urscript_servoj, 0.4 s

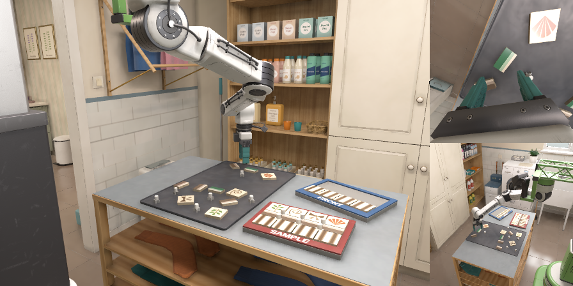R joints 23 70 -108 72 75 -68 -74, 914 85 63, 0 0 -100, -77 -64 1, 67. Torso joints 599. Base. Camera -278 -566 472, 80 54 -24, 56 -83 -2
servoj([0.4058, 1.2216, -1.8879, 1.2624, 1.3117, -1.1832, -1.2985])
rq_move(73)
set_torso([0.599])
set_base([0.000, 0.000, 0.0000])

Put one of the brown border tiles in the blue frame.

servoj([0.1977, 1.1857, -1.8379, 1.0215, 1.3536, -1.1521, -1.4514])
set_torso([0.600])
set_base([0.000, 0.000, -0.0004])
